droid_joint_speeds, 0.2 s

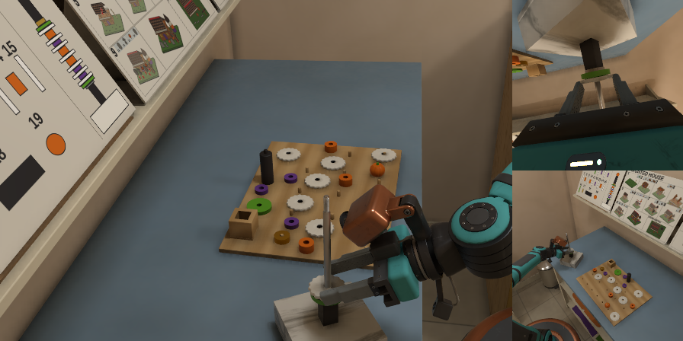R joints -49 -18 133 -82 41 102, 512 296 937, 91 5 -41, -5 100 0, 53. Camera 423 1002 1564, 22 -83 -52, -97 -22 -7

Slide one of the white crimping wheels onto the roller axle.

[0.00, 0.00, 0.00, 0.00, -0.01, 0.00, 0.54]
